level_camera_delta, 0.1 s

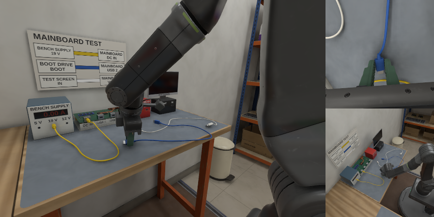R -107 244 476, -12 94 31, 33 34 -88, 19. Base. Camera 263, 1 26 97, 100 -3 0

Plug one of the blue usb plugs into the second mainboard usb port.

R499502502482499499501 B500500500
